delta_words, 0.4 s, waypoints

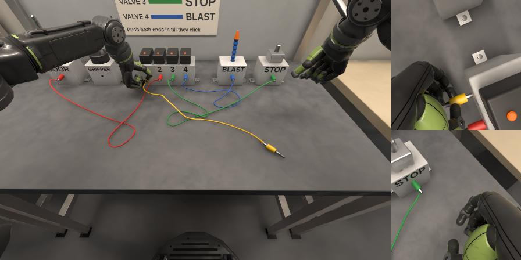R 298 261 425, -44 88 14, 83 34 45, 12, tips 17 27 107, 18 67 108, 7 43 74, -10 40 66, -22 39 59. L -180 354 559, 66 67 34, 71 -71 1, 1, tips 16 -36 104, 18 -59 106, 7 -45 62, -10 -43 55, -22 -42 51. Base. Head 0 49. Camera 392, 0 76 66, 100 0 0

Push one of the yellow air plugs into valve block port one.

R down 1 away 1 tipaway 0 open 1t500500500i500500499m500500499r500500499l500500500 L up 1 away 15 tipaway 0 close 1t504484492i503516490m500502501r500500500l501500500 B500500500 E495496
